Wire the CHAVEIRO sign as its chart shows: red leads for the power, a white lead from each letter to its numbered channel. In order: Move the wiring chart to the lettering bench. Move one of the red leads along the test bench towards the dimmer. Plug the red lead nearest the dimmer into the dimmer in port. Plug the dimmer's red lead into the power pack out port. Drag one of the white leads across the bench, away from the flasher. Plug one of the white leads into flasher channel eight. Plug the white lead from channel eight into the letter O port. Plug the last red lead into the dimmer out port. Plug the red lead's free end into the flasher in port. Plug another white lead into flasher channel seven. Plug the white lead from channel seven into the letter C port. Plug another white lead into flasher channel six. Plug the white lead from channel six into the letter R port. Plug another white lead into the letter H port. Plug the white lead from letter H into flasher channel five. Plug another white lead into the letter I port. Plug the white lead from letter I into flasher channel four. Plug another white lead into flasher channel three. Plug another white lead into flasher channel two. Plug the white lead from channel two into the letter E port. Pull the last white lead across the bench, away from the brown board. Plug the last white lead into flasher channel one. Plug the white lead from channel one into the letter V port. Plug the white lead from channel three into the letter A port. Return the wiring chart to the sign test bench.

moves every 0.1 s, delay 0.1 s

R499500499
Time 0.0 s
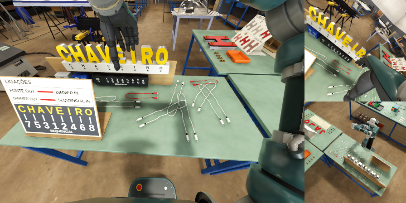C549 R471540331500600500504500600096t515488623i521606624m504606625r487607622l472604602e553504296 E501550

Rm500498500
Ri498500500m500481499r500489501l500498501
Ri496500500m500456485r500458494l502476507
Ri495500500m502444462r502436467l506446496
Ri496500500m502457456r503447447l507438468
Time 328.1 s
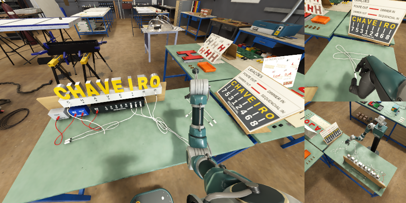C545 R557620368470584545595529510011t517529607i517566608m507544574r490540566l478539560e544630284 E489546

hold
hold
hold
hold
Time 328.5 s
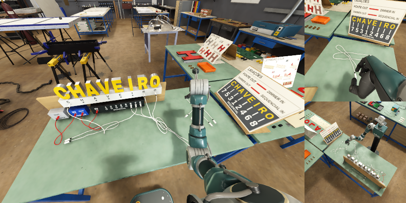C545 R557619368470584545595529510011t517529607i517566608m507544574r490540566l478539560e546630284 E489546

R500499499
R496495501501498500500
R491486506503495499500e503495507
R486476511506492498500e507491512
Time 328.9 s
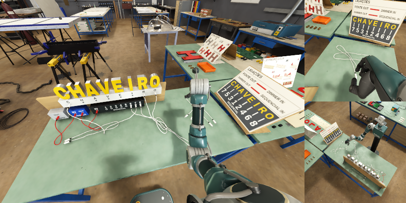C545 R556618369469583546595529512011t517529607i517566608m507544574r490540566l478539560e546630284 E489546

R481466515508489498500e510487516
R475457517509485497500e512482521
R470448517511482496500e515477524
R465442515512479494500e518473526
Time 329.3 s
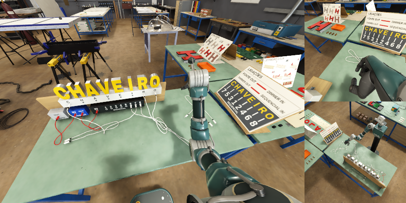C545 R548603376464579549592522533011t517529607i517566608m507544574r490540566l478539560e550624291 E489546

R461438511513477492500e520468527
R458436505513475491500e522463526
R457436498512473489500e525458524
R458440491511473487500e527453522
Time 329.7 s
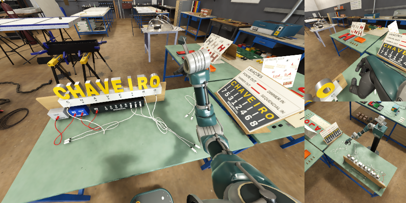C545 R531576381457576549576502565011t517529607i517566608m507544574r490540566l478539560e558610302 E489546

R461446485509474486500e529451517
R465454479507475485500e530449512
R472463475505476484500e532448506
R479472473503478484500e532449500
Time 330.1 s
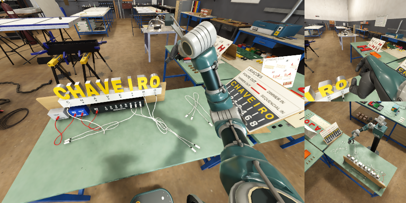C545 R515555375458580542545479587011t517529607i517566608m507544574r490540566l478539560e570589310 E489546

R487479471500480485500e534450493
R495486470497483486500e533454488
R502492471495485488500e533458482
R507496471494487490500e532462478
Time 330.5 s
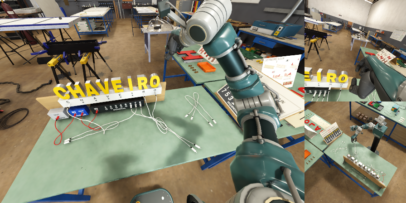C545 R511547364467590530515474595011t517529607i517566608m507544574r490540566l478539560e583567308 E489546

R512498472493490492500
R514501472492492494500
R514502474491493496500
R514502476491494498500e529474467
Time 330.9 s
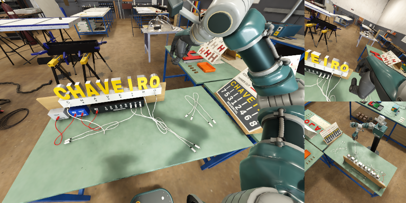C545 R517548352474595516499484599011t517529607i517566608m507544574r490540566l478539560e592557301 E489546

R513502478492495500500e533463458
R513500478493497502500e524478466
R509501482493497502500e514493479
R506501487494498502500e510498485
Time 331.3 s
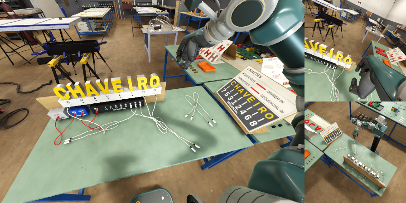C545 R522548342473596503492495600011t517529607i517566608m507544574r490540566l478539560e602547288 E489546

R504501490496498502500e508499487
R503500492498499501500e506499490
hold
hold
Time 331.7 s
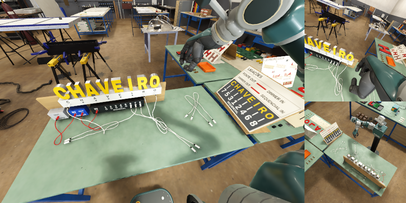C545 R524549339471596497490500600011t517529607i517566608m507544574r490540566l478539560e605545283 E489546

hold
hold
hold
R501503497499494501500
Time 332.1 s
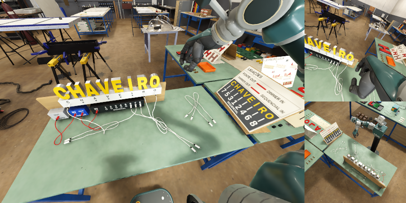C545 R524549339471596497490500600011t517529607i517566608m507544574r490540566l478539560e605545282 E489546

R502507495499488502500
R503513495499485502500
R503517495499484502500
R502521495498483502500
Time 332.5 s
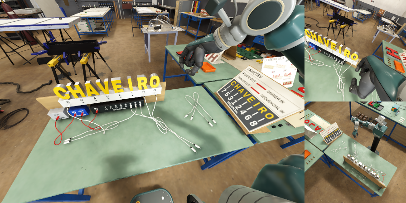C545 R525553337470595490473501596011t517529607i517566608m507544574r490540566l478539560e607548279 E489546

R503523494498482502500
R504526494498482502500
R504527494498482502500
R504528494497482501500
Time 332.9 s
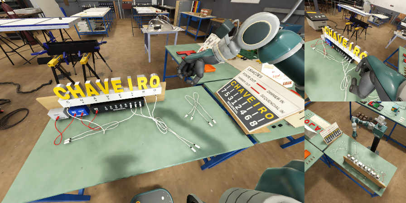C545 R527564335471593479448503585011t517529607i517566608m507544574r490540566l478539560e610553274 E489546

R504528493497482501500
R504529493498482501500
R504530493498482501500
R504531493497482500500
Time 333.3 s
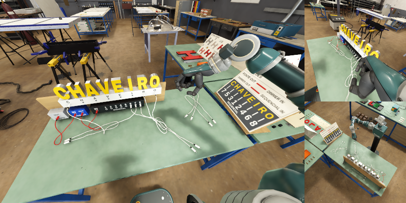C545 R529576332476592468427505568011t517529607i517566608m507544574r490540566l478539560e611556272 E489546

R504532493497482500500
R504533492497482500500
R505533492497483500500
R505533492497482499500
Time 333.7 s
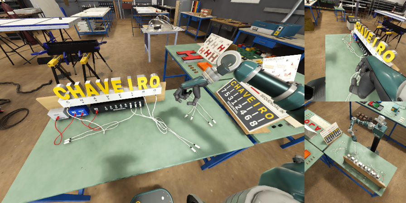C545 R532591328486590458411507545011t517529607i517566608m507544574r490540566l478539560e610559274 E489546

R505533492498482499500e495503511
R505534492498482499500e494503511
R505534492498482499500e493507512
R505535492497482499500
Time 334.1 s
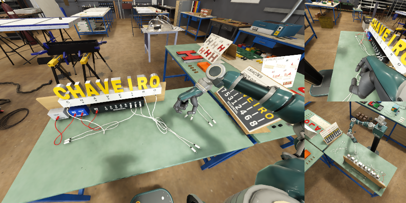C545 R535605325499588452402509520011t517529607i517566608m507544574r490540566l478539560e608561279 E489546

R506535492497482498500
R506535491498482498500
R506536491498482498500
R506536491498482498500
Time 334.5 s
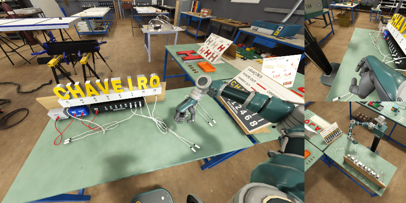C545 R538621322513585450401511492011t517529607i517566608m507544574r490540566l478539560e604566285 E489546

R506536491498482498500
R507537490498482497500
R507538490498482497500
R507538490499482497500e487512512
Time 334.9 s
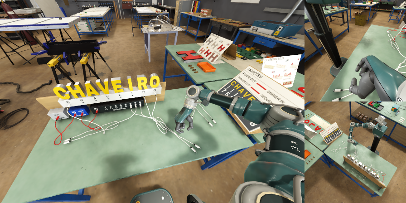C545 R542637318530583452407513466011t517529607i517566608m507544574r490540566l478539560e599572290 E489546

R508538490499482498500e487512511
R508537490499483498500e488513509
R509536489499485497500
R509533490500489498500
